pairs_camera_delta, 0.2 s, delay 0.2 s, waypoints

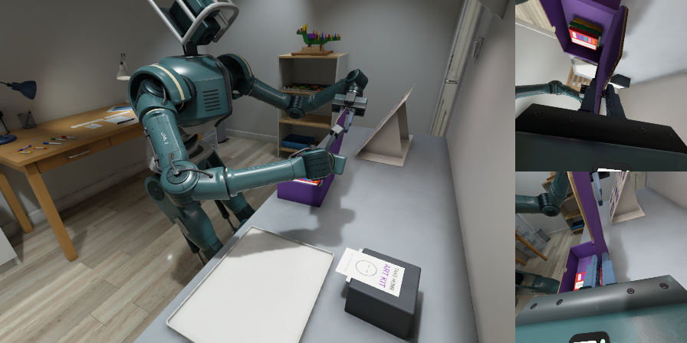R 210 -39 795, 38 -11 92, 91 24 -34, 6. L 286 -148 902, -35 88 -32, 91 24 -34, 18. Base. Camera 1278, -3 -89 -46

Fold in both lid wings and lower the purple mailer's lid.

R: position x=+1 y=+1 z=+1 rotation rx=+0.0 ry=+0.1 rz=+0.2 grip=-6 | L: position x=+45 y=-31 z=+34 rotation rx=-9.4 ry=-2.4 rz=+3.5 grip=-17 | base forward=+0 left=+1 turn_left=+0.0
